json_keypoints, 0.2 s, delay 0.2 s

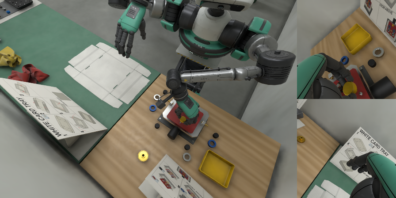R 463 -179 359, 0 0 -100, 100 0 0, 96, tips 15 -12 123, 21 106 124, 4 106 125, -13 107 122, -28 104 102. L 527 115 135, 0 0 -100, -10 -100 0, 20, tips 15 -29 124, 24 -63 126, 6 -64 125, -10 -43 56, -22 -42 51. Base. Camera 833 103 766, -42 -24 -87, -54 84 3
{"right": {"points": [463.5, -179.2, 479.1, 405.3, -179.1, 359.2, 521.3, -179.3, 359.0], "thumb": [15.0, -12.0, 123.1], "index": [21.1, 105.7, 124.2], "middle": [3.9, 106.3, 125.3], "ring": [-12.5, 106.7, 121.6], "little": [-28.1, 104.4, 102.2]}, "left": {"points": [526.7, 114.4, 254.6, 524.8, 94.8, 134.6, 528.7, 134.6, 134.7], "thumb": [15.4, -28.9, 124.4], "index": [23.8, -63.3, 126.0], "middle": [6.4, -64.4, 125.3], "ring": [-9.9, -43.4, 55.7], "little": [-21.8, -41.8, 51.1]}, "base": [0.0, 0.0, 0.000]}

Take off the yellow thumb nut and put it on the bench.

{"right": {"points": [462.9, -179.0, 479.5, 404.8, -178.9, 359.5, 520.8, -179.1, 359.5]}, "left": {"points": [517.4, 198.9, 269.2, 512.3, 187.2, 149.2, 520.2, 210.8, 149.2], "thumb": [17.7, -45.4, 119.6], "index": [22.0, -53.0, 123.0], "middle": [6.2, -57.0, 122.7], "ring": [-10.1, -43.7, 55.5], "little": [-21.4, -41.8, 51.1]}, "base": [-0.1, 0.1, 0.000]}
